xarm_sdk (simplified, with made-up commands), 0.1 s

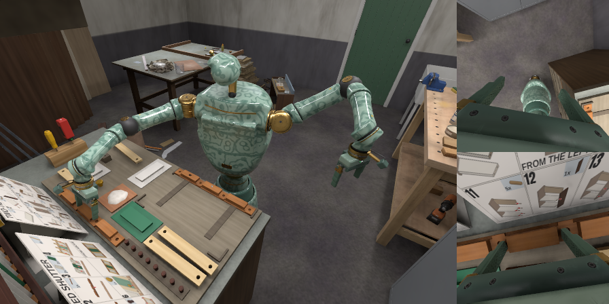R 659 -443 47, 26 -6 -96, -25 -97 0, 110. L 283 537 218, 0 0 -100, 70 -71 0, 110. Base. Camera 1039 313 827, -75 -26 -61, -34 94 1
right.set_servo_cartesian([659.1, -443.3, 46.9, -179.8, -15.2, -14.5])
right.set_gripper_position(850)
left.set_servo_cartesian([282.5, 537.3, 217.7, 179.8, -0.1, 44.6])
left.set_gripper_position(850)
base.move(0.0, 0.0, 0.0)

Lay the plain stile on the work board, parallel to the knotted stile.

right.set_servo_cartesian([659.5, -443.3, 47.2, -179.8, -15.2, -14.5])
right.set_gripper_position(688)
left.set_servo_cartesian([282.5, 537.4, 217.7, 179.8, -0.1, 44.6])
base.move(0.1, 0.0, 0.0)
